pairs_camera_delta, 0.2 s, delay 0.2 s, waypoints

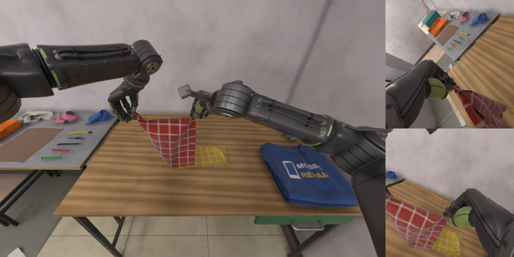R 5 -48 525, -34 52 78, 0 -84 55, 0, tips 12 47 123, 22 48 125, 3 53 128, -12 47 122, -28 49 109. L -219 -47 526, 0 81 59, 97 15 -20, 0, tips 13 -48 122, 22 -49 125, 4 -48 126, -13 -47 122, -27 -49 109. Base. Head 0 36. Camera 1405, 0 -81 -59

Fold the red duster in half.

R: position x=-1 y=-4 z=-2 rotation rx=+4.1 ry=-3.6 rz=-9.4 grip=+1 thumb thumb_x=+9 thumb_y=+36 thumb_z=-24 index index_x=-4 index_y=-23 index_z=-13 middle middle_x=+3 middle_y=-17 middle_z=-10 little little_x=+0 little_y=+0 little_z=+0 | L: position x=+0 y=+2 z=-1 rotation rx=+2.0 ry=-5.7 rz=-5.8 thumb thumb_x=+8 thumb_y=-33 thumb_z=-22 index index_x=-4 index_y=+24 index_z=-13 middle middle_x=+1 middle_y=+12 middle_z=-7 ring ring_x=+0 ring_y=+0 ring_z=+0 little little_x=+0 little_y=-1 little_z=+0 | base forward=+0 left=+0 turn_left=+0.0 | head pan=+0.0 tilt=+0.1
